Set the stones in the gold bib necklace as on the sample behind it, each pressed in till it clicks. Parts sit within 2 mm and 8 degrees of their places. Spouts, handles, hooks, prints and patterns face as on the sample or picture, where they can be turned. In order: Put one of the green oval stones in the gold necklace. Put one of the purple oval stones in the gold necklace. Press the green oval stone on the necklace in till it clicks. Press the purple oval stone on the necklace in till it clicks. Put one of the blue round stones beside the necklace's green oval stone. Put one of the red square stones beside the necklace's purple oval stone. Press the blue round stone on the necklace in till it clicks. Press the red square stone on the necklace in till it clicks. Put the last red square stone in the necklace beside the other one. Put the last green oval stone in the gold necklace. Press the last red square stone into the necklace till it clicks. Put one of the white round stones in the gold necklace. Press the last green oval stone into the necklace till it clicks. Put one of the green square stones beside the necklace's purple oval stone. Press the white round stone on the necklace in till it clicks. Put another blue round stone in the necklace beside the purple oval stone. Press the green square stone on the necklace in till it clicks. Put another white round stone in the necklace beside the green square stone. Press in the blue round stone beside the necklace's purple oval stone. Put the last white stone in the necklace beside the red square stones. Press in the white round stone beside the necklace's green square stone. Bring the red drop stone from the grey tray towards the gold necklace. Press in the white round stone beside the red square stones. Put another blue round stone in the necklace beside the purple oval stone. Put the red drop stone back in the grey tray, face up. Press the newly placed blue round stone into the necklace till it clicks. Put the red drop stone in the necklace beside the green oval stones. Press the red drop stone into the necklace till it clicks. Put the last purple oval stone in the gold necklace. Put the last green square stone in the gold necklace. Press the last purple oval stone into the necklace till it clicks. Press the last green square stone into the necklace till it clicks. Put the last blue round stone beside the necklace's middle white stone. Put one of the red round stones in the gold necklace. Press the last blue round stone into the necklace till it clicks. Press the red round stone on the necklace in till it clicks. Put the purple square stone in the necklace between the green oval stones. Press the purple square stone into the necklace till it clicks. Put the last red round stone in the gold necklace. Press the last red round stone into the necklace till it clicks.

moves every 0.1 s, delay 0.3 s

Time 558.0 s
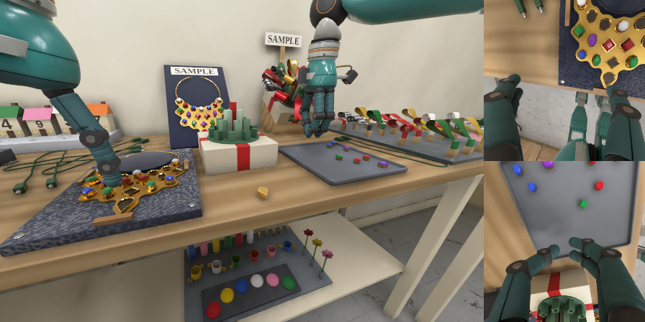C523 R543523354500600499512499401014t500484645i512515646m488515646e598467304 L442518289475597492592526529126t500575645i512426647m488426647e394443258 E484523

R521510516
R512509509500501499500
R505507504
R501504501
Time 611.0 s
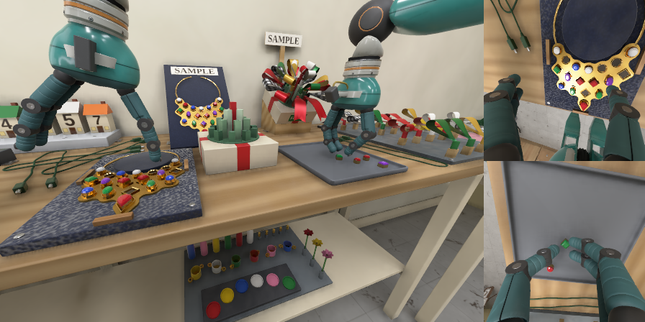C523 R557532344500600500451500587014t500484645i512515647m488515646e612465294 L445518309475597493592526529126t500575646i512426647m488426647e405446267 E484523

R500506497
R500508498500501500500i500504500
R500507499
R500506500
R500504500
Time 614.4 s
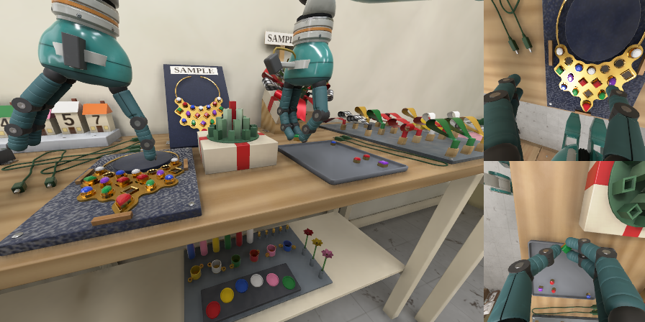C523 R524519331500600500454500589007t500487645i512510647m488511647e594465306 L442516308476597493592525529126t500575646i512426647m488426647e401445265 E484523

R449496488 L459500490
R448498490 L466500492
R449503492500501500500 L473502494
R451508494 L482500497
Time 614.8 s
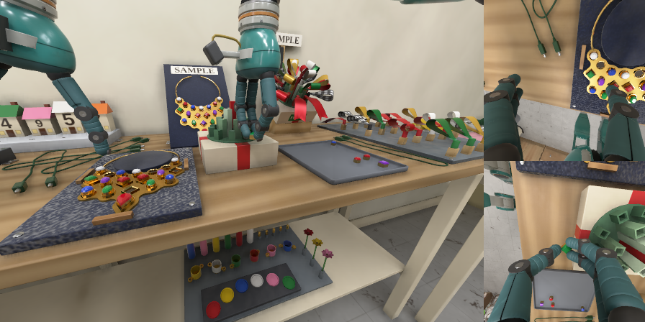C523 R502517325500600500455500589007t500487645i512510647m488511647e575466312 L426514304476597492592526529126t500575646i512426647m488426647e391443255 E484523

R455514494 L489500498
R465519496
R476520498500501501500
R488518499 L500500500
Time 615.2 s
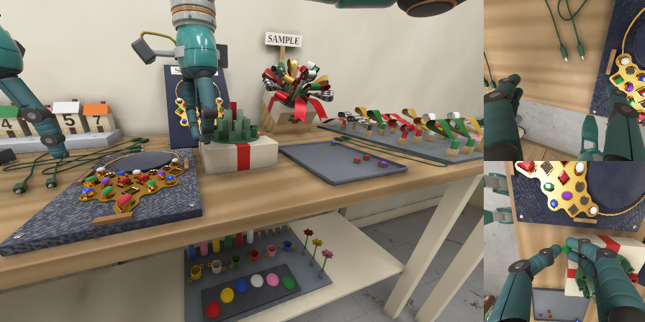C523 R482518322500600500456500590007t500487645i512510647m488511647e554467314 L414514302476597493592525529126t500575646i512426647m488426647e384444248 E484523

R496513500
R499507500501500500500
hold
hold
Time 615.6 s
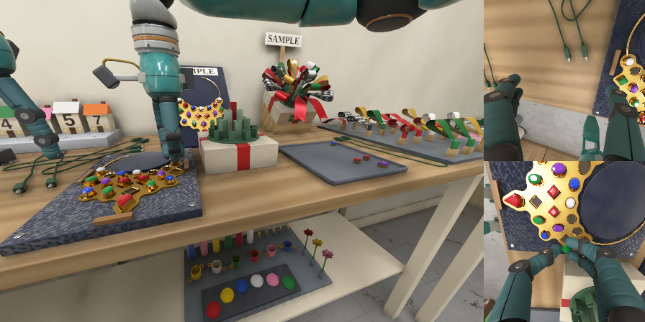C523 R468526320500600499457501590007t500487645i512510647m488511647e543472312 L412514301476597492592526529126t500575646i512426647m488426647e384444247 E484523

hold
hold
R501503499
R501506499
R500507499500501500500
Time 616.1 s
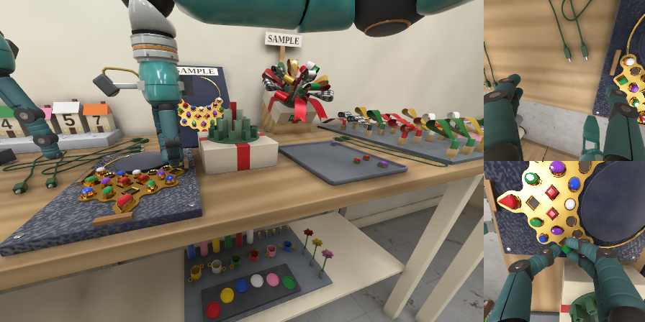C523 R468528320500600500457500590007t500487645i512510647m488511647e542472312 L412514301475597492592526529126t500575646i512426647m488426647e384444247 E484523

R500506499e500500500
R500505500e500499500
R500504500
hold
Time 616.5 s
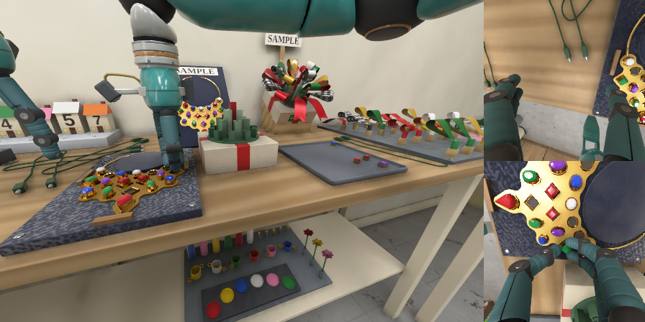C523 R468530319500600500457500590007t500487645i512510647m488511647e542474312 L412514301475597492592526529126t500575646i512426647m488426647e383444247 E484523

hold
R500502500m500499500
Rt500501500i500499500
Rt500499500i500501500m500501500
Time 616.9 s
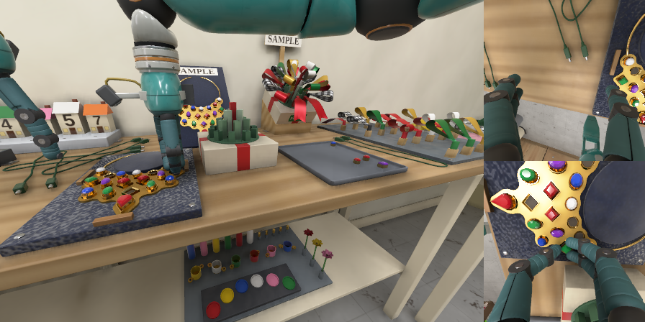C523 R468531320500600501458500591007t500487645i512510647m488510646e543473312 L412514301475597492592526529126t500575646i512426647m488426647e384444247 E484523

Rt500498500i500502500m500503500
Rt500497500i500504500m500504501
Rm500504501 L500500500
Rt500499500m500504501
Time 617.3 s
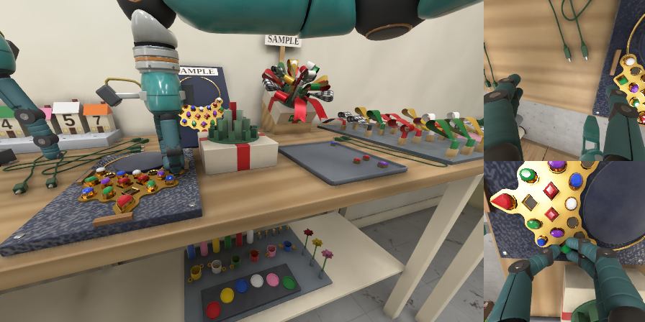C523 R468531320500600501457500591007t500486646i512510647m488510646e542473312 L412514301476597492592526529126t500575646i512426647m488426647e384444247 E484523

Rm500505501
R500500500 L501500501
R500492500m500505502 L507500503
R503483500i500501500 L516500505
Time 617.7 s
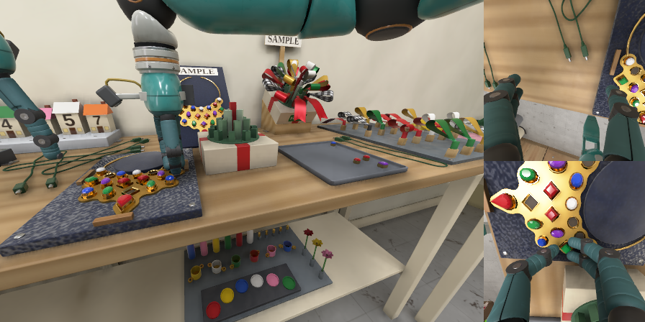C523 R468531320500600500458500591012t500483646i512514647m488511645e542474312 L412514301475597492592526529126t500575646i512426647m488426647e384444247 E484523

R514474501500499500500m500501501 L527500508
R527470502500497500500i500501500 L537500512
R539473503499496500500m500499500 L544500515e529498528
R546481506499497500500 L546501515
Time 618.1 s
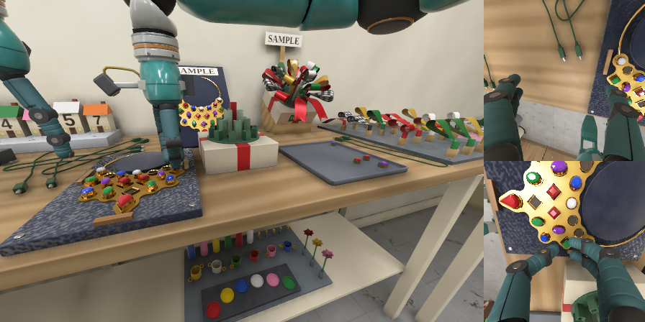C523 R469526319500600500457500590015t500483646i512514647m488516647e543472312 L417514303475597492592526529126t500575646i512426647m488426647e385444249 E484523

R550489509500497500500 L544502514
R551495511500497500500e548494496 L541502513
R549499514500497500500e546495493 L534505511
R548503518500497499500e543497491 L525508508
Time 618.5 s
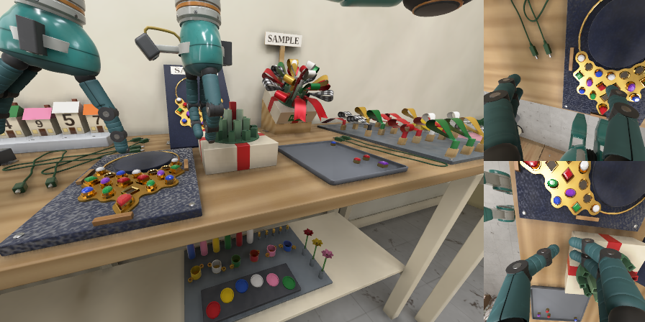C523 R487516322500600500453500588015t500483646i512515647m488515647e558467314 L436514309475597492592526529126t500575646i512426647m488426647e397444261 E484523

R547506523499497499500 L515509505
R545506526499497500500 L507507503
R543506529500496500500 L502504501
R542507530501495499500
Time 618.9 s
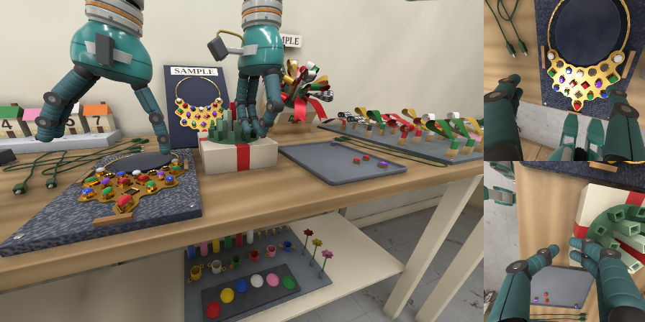C523 R508516329500600500449500586015t500483646i512515647m488515647e578465311 L449517313475597492592526529126t500575646i512426647m488426647e408446269 E484523

R541508531500495499500 L500501500
R541509531500496500500
R541509531501496500500
R542509530501495500500
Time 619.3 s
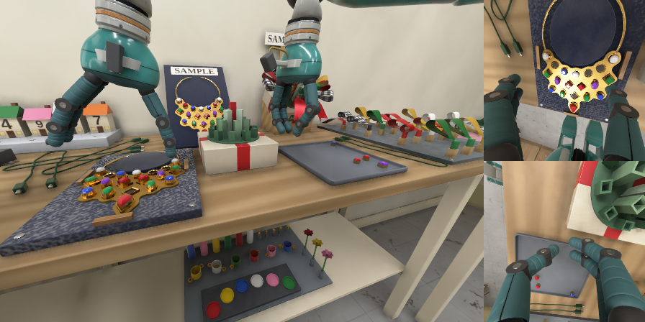C523 R525519340500600500444500583015t500483646i512515647m488515647e592465307 L450518314475597493592526529126t500575646i512426647m488426647e410447270 E484523

R542509530500495500500e509499495
R541510530500495500500e505499497
R540510529501495499500
R538510527501496499500
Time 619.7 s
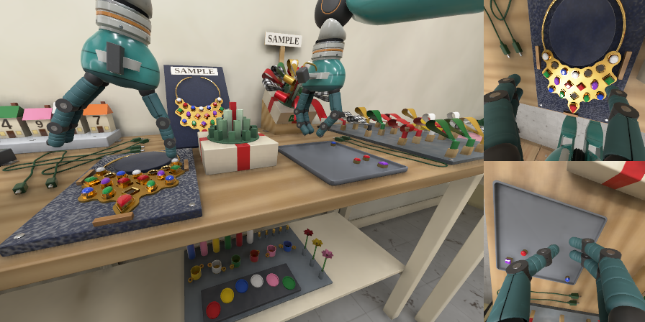C523 R545523355500600500438500578015t500483646i512515647m488515647e598467303 L450518314475597493592526529126t500575646i512426647m488426647e410447270 E484523

R532511523500496500500
R524510518500497500500
R514509512
R507508506501499499500
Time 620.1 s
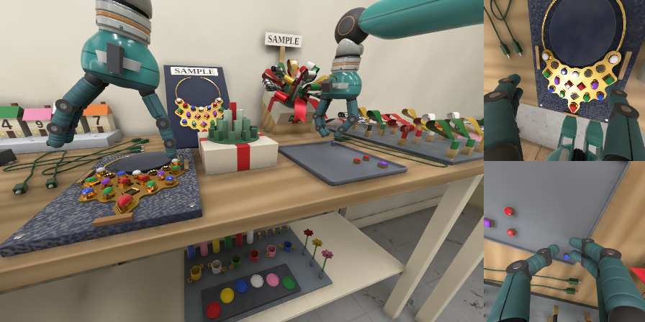C523 R560527366500600500434500575015t500483646i512515647m488515647e600467303 L450518314475597493592526529126t500575646i512426647m488426647e410447270 E484523

R503505502
R501502500
R500501500
hold
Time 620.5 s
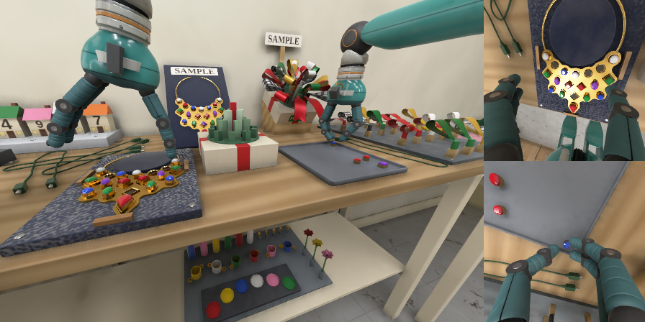C523 R568532372500600500431500572015t500483646i512515647m488515647e598470304 L450518314475597493592526529126t500575646i512426647m488426647e410447270 E484523

hold
hold
R503500496t500496500i500504500m500504500
R506500493
R505502495t500497500
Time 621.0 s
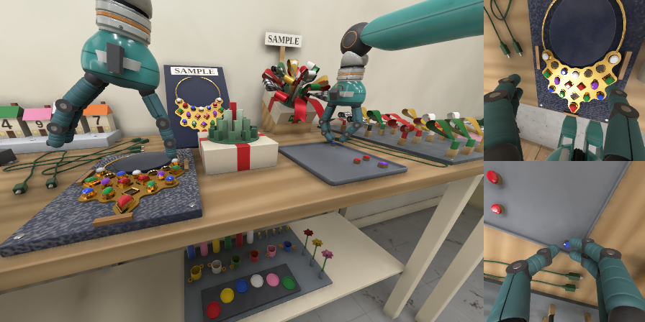C523 R568532372500600500431500572015t500483646i512515647m488515647e598470303 L450518314475597493592526529126t500575646i512426647m488426647e410447270 E484523

R501503498
R498503498
R497502496
R497501494
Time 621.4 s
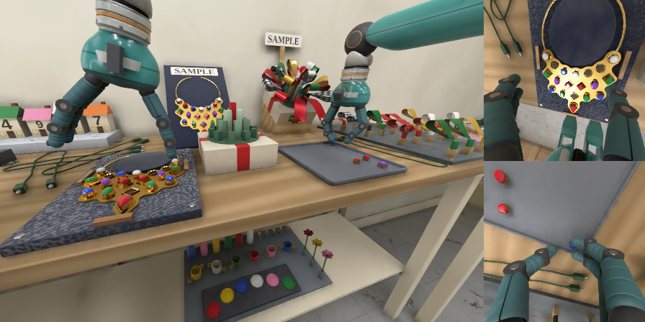C523 R569532370500600500431500572022t500480646i512519647m488519647e600470302 L450518314475597493592526529126t500575646i512426647m488426647e410447270 E484523

R497501492
R496501493
R496500495
R497498500
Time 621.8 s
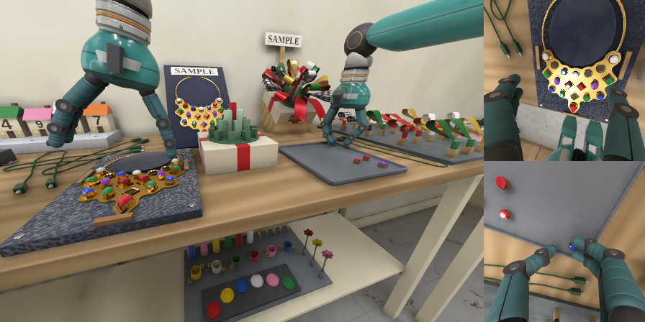C523 R568533368501600500431500572022t500480646i512519647m488519647e602470301 L450518314475597493592526529126t500575646i512426647m488426647e410447270 E484523

R497497506
R497497507
R498499505
R500500503
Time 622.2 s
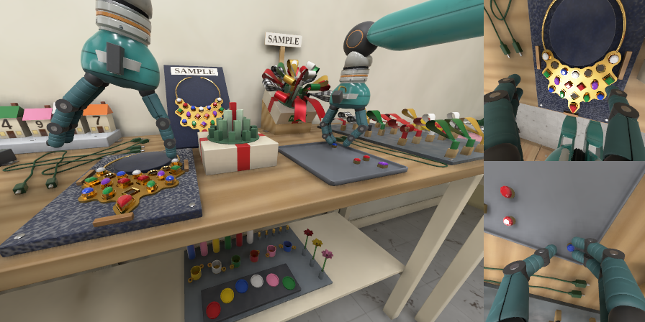C523 R567533366500600500431500572022t500480646i512519647m488519647e603470301 L450518314475597493592526529126t500575646i512426647m488426647e410447270 E484523

R500500501
hold
hold
hold
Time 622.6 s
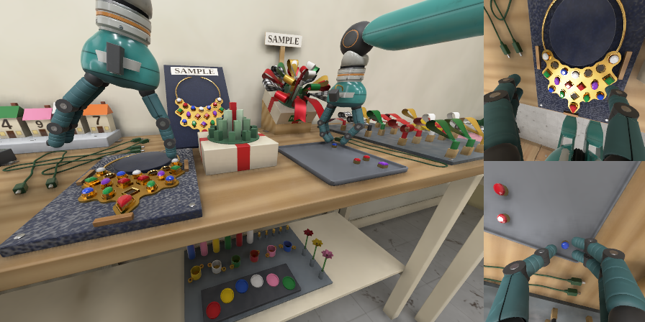C523 R566532369500600500431500572022t500480646i512519647m488519647e600470302 L450518314475597493592526529126t500575646i512426647m488426647e410447270 E484523

R501502499
R503505498
R502506499
R501507500
R500506500
R500505500
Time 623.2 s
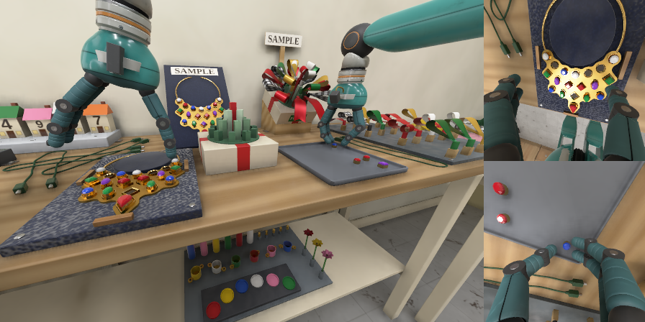C523 R567534368500600500431500572022t500480646i512519647m488519647e601470302 L450518314475597493592526529126t500575646i512426647m488426647e410447270 E484523

hold
hold
hold
Rt500505500i500495500m500494500 L499503502
R499501500 L499505504
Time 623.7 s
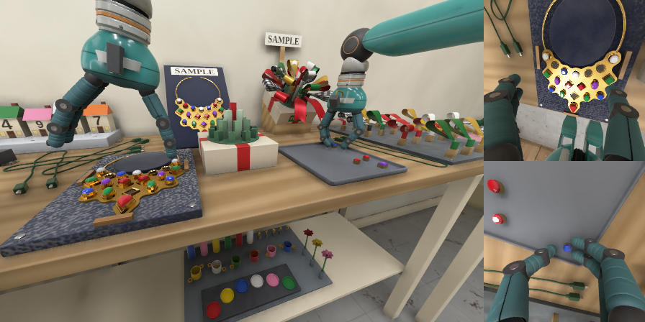C523 R567535368500600500431500572022t500480646i512519647m488519647e601471302 L450518314475597493592526529126t500575646i512426647m488426647e410447270 E484523

Rt500505500i500494500 L500507503
Rt500505500i500494500m500494500 L500508501
Rt500505500i500494500m500494500 L500509500
Rt500505500i500494500m500494500 L500508500
Rt500505500i500494500m500494500 L500506500
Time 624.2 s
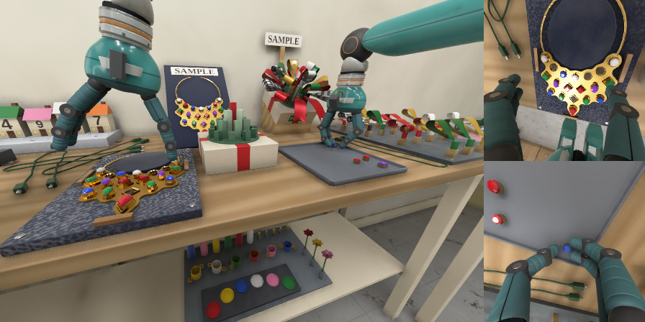C523 R567535368500600500431500572014t500484646i512515647m488515647e601471302 L450520315475597493592526529126t500575646i512426647m488426647e411449271 E484523

Rt500501499i500497499m500498499 L500505500
Rt500503498m500497498
hold
Ri500499499m500498499 Lt500499500
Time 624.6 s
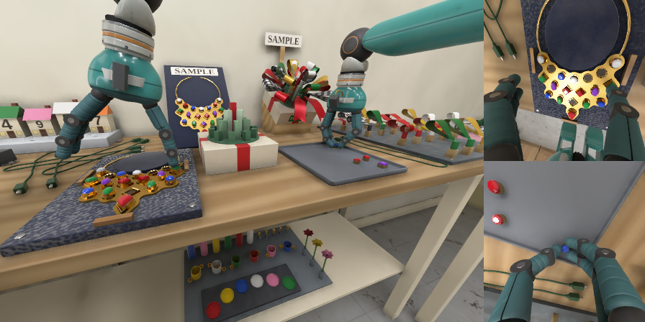C523 R567535368500600500431500572004t500488646i512509647m488509648e601471302 L450523315476597493592525529126t500575646i512426647m488426647e410450271 E484523

R500501500
hold
hold
hold
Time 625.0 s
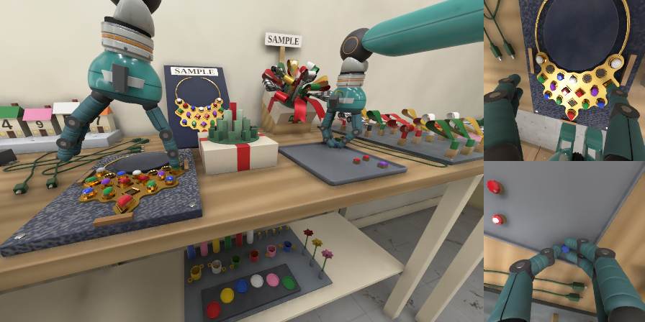C523 R567535368500600500431500572004t500488645i512508647m488509647e601472302 L450524315476597493592525529126t500576645i512426647m488426647e410450271 E484523

hold
hold
hold
hold
Lt500498501
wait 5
R499492500 L497514499
R496483498500499500500 L496523499
R484478490500494501500e504487498 L495522498
R470480481499489500500 L496519498
R461483476500485500500 L498511499t500496502
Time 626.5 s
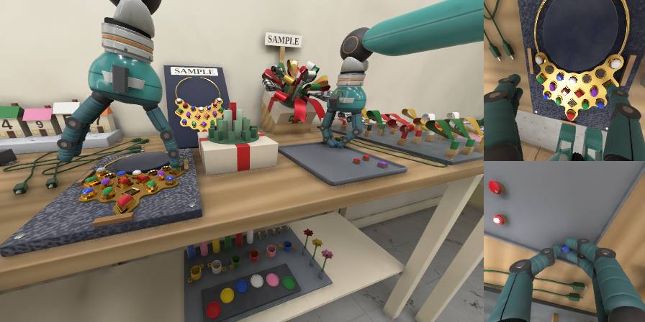C523 R567534368500600500431500572004t500488645i512509647m488509647e601471302 L450524315477597494593524529126t500576645i512426647m488426647e410451271 E484523

R457486474500484500500 L499500499
R457488472499484500500 L498487498
R456489471500484500500 L494475496t500496502
R455490470500484500500e487496507 L485473494t500499501
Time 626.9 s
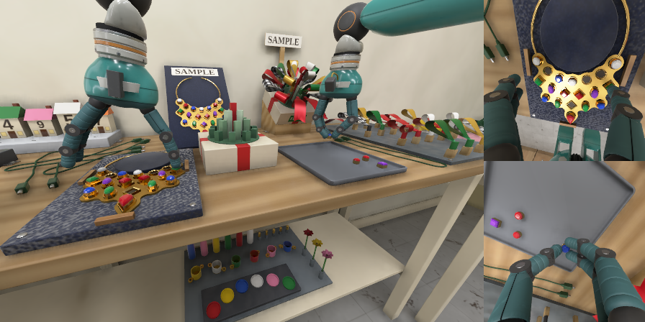C523 R555526360500600500421500561004t500488645i512509647m488509647e602467302 L450525316481598495594519530126t500576645i512426647m488426647e407452270 E484523

R455491470499485501500e483496509 L474480492t500502499
R455493470499485500500 L461490489
R455495471499484500500 L453496487
R454496472500484500500 L450500486e468496473
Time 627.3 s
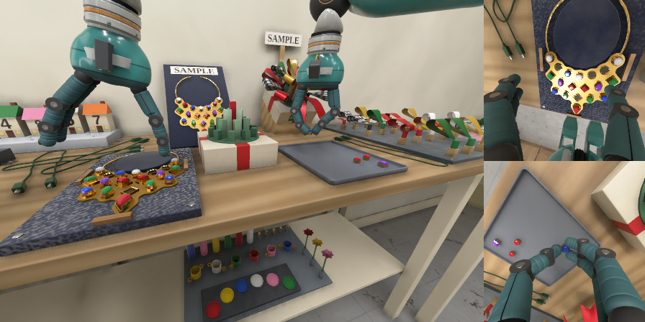C523 R536520347500600501409500540004t500488645i512509647m488509647e597465304 L446516313476597493592525529126t500573647i512426647m488426647e406447268 E484523

R453496472500485500500 L452500486e471495472
R452498475499485500500 L460500489
R451500479499485501500 L468501491
R450501483500486501500 L478501494
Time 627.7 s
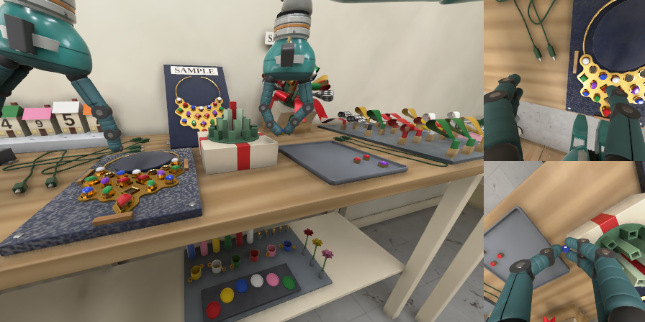C523 R517518334500600500402500518004t500488645i512509647m488509647e587465309 L428514308476597493592525529126t500575645i512426647m488426647e393444258 E484523

R449502485500486500500 L486500496
R448506488500486500500e450501503
R447509491500486500500e449501499 L498501500
R449511494500486501500e450503496
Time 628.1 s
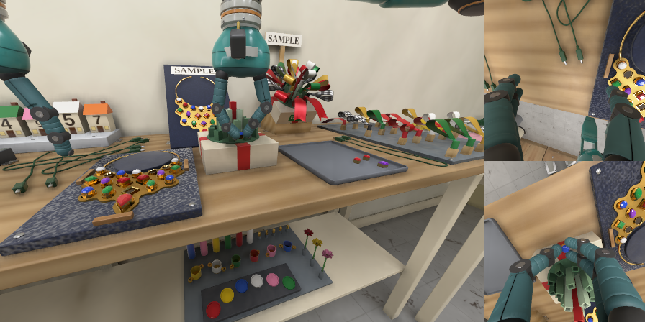C523 R495517325500600500400500496004t500488645i512509647m488509647e569467313 L413514304476597493592525529126t500575645i512426647m488426647e385444249 E484523

R452513495500486501500
R460515496500488500500
R470515497500491500500
R482513499501494501500
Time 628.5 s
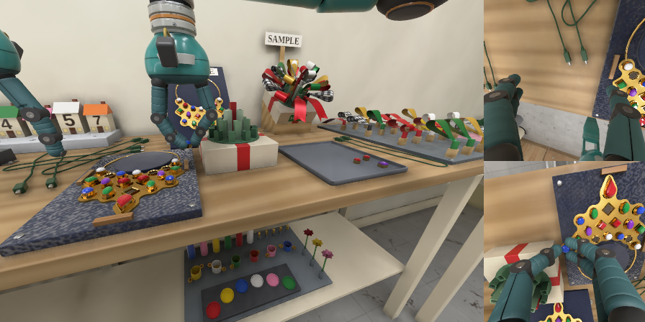C523 R473520320500600500403500474004t500488645i512509647m488509647e547468313 L412514303476597493592526529126t500575645i512426647m488426647e384444248 E484523

R491510500
R497506500
R500502500500500500500
R500501500
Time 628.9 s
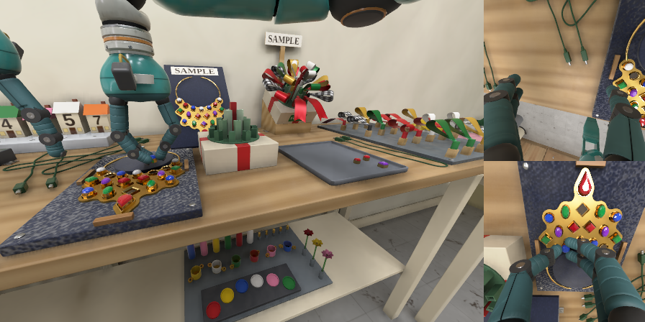C523 R459526319500600500408500461004t500488645i512509647m488509647e533471310 L412514303476597492592526529126t500575645i512426647m488426647e384444248 E484523

hold
hold
hold
R501503500
R501506501
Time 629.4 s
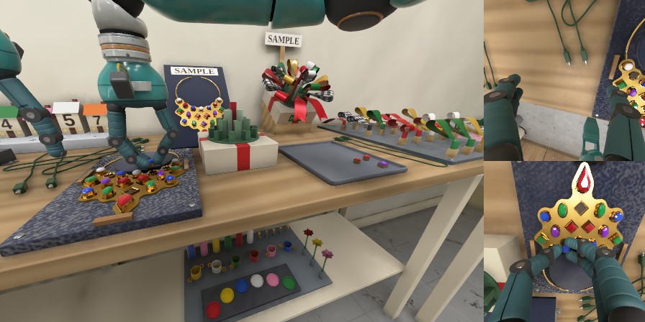C523 R458528319500600500408500460004t500488645i512509647m488509647e532472309 L412514303476597492592526529126t500575645i512426647m488426647e384444248 E484523

R501507501
R500506500
R500504499
R500502500
hold
